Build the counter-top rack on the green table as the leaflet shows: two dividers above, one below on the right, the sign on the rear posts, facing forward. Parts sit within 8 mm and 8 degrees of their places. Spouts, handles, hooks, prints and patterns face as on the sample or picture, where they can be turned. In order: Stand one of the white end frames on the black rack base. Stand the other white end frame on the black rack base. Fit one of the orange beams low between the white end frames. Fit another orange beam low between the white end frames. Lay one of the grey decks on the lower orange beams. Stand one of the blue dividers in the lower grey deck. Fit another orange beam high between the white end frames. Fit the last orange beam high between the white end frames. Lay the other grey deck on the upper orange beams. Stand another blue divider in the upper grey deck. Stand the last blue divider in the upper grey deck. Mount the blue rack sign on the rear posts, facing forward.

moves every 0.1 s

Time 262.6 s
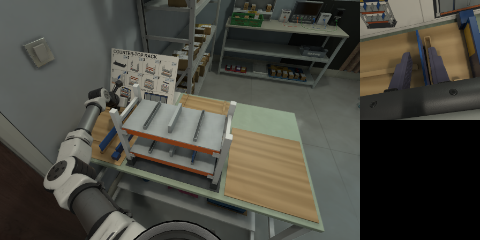C545 R432647428519571568596500473027e434600299 E498545

R503524509
R503521508
R502516506
R501510504
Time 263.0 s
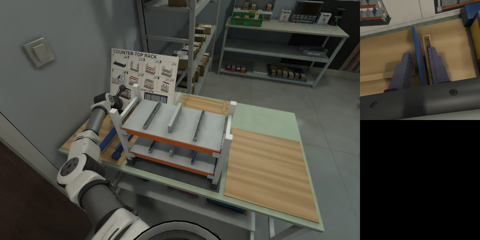C545 R434655431519571568596500473027e438603302 E498545

R500507503
hold
hold
hold
R500500500500500500473
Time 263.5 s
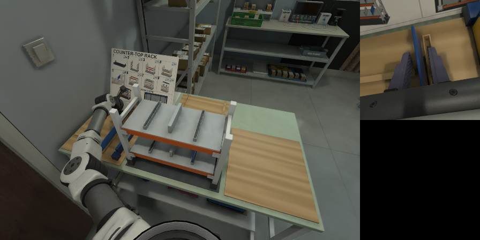C545 R434656432518571568596501473027e439604304 E498545

hold
hold
hold
hold
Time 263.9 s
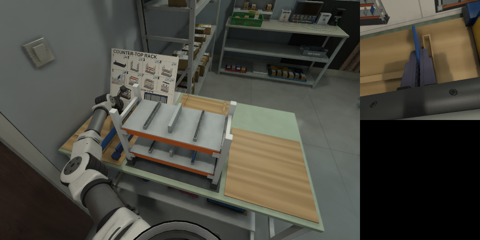C545 R434656432518571568596500473003e439604304 E498545

hold
R499497500
R499492500
R500485500
R501481500
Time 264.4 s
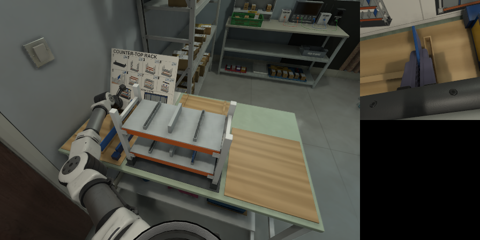C545 R433653432518571568596500473003e438602303 E498545

R501473499
R501463497
R503452494
R505447490
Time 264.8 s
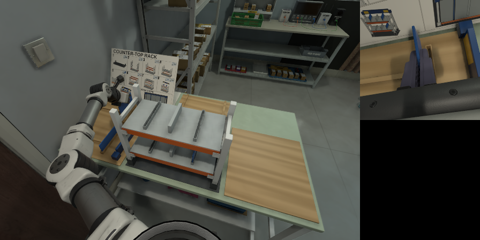C545 R434642431518571568596501473003e434596301 E498545

R507446486
R509447483500501499500
R510448480
R511449478
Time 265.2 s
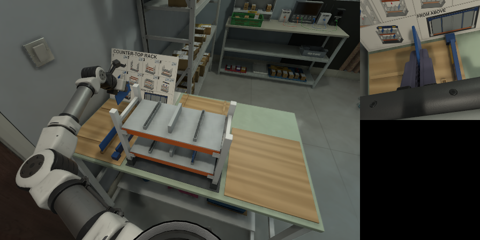C545 R437617424519571568596500473003e427586294 E498545

R513450476
R514452474
R515453473e489480481
R516454471500501500500e490483482
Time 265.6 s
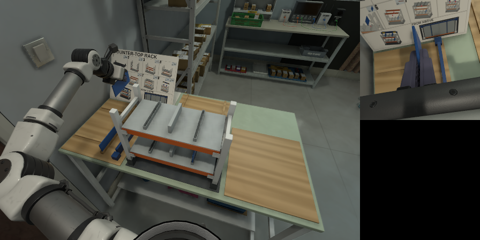C545 R442597414519571568596500473003e422577286 E498545

R519457469e491481481
R520459466e491479478
R523464464499501500500e492482478
R526467462
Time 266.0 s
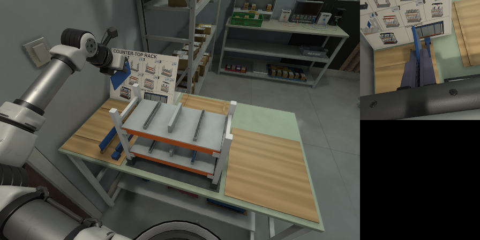C545 R450580400519571568596501472003e418569278 E498545

R530475460500502499500
R533484458
R536493458
R538502458499501500500
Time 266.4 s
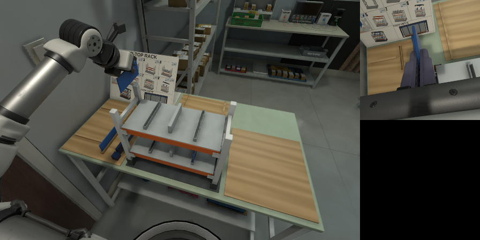C545 R463573384520570568596500471003e415566268 E498545

R538512460
R536522464
R531529470
R524532478
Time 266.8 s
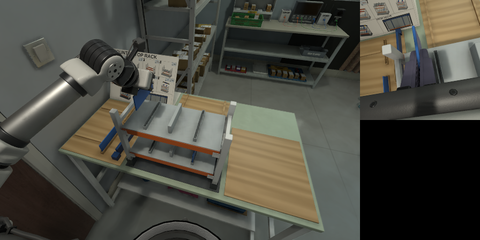C545 R477580369520571568596501471003e414567261 E498545

R515528486
R508521494
R503512498
hold
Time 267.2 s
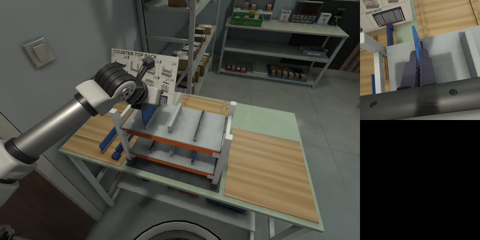C545 R481589365521571567596500470003e413571259 E498545

hold
R499500500
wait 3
R500501500
R500502501501501499500
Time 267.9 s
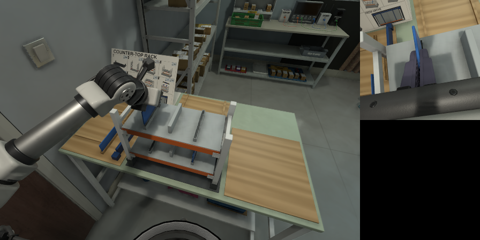C545 R481589365521571567596500470003e413572259 E498545

R500504502
R500505501
R500505501
R500505500
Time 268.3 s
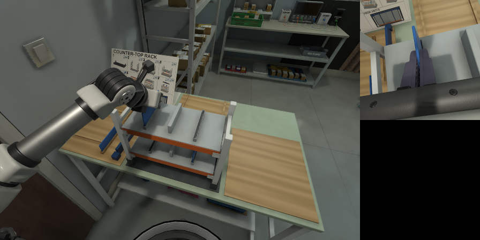C545 R481591366522570568595500470003e413574258 E498545

R500506500
R500506500
R500505500
R500505500
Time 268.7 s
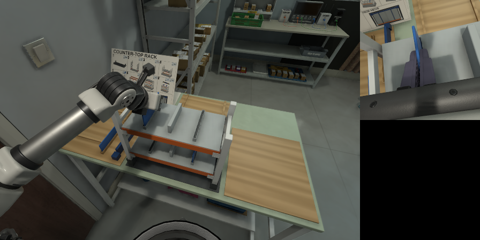C545 R481593366522570568595500470003e413575258 E498545

R500505500
R500504500
R500504500
hold
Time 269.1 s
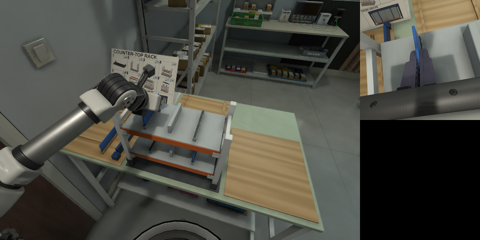C545 R481594366522571567595500470003e413575258 E498545

hold
R500500500500500500500
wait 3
R500500501500500500515
hold
hold
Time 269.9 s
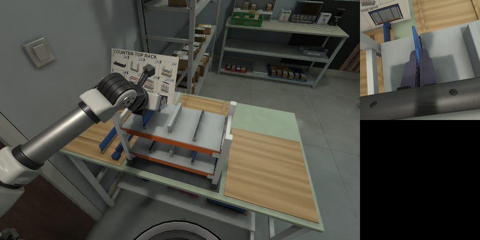C545 R481594366522571567595500470003e413575258 E498545

hold
hold
hold
R500498499
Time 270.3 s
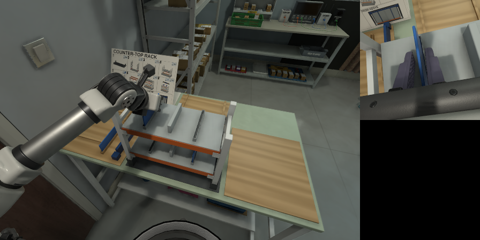C545 R481594366522571567595500470018e413575258 E498545

R499494496
R498487493501500500500
R497480491
R496474489500500500508
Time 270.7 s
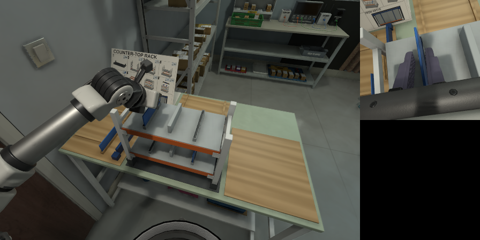C545 R480588363522570568595500470018e413573256 E498545

R492468487
R484464486
R470465487
R456473491
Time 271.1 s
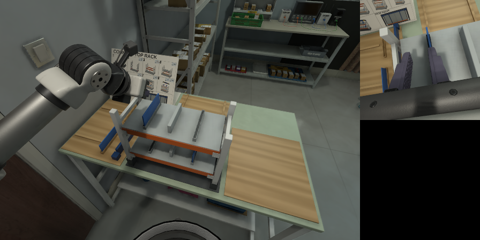C545 R474576358522570568595500470026e412568250 E498545

R446488497
R444503503
R446519508499500500500
R450530512
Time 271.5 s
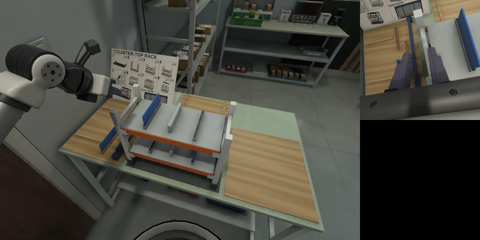C545 R452576358522571567595500469026e412575243 E498545

R456538514
R461543515
R466546516
R469549517
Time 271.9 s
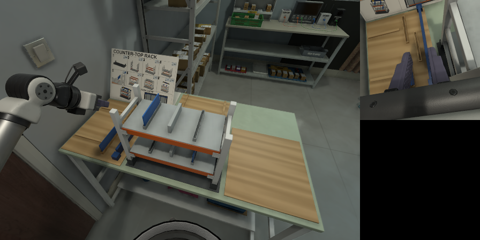C545 R436593364522571567595499469026e412586242 E498545

R473551517
R476552517
R479553517
R482554517
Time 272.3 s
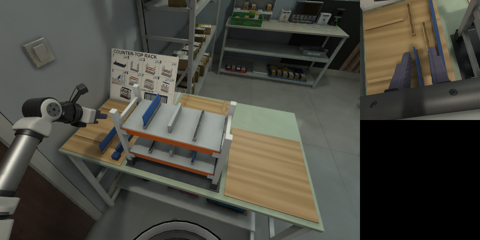C545 R425617372522571567595499469026e414597245 E498545

R485556517
R489554517
R493548516
R496539513
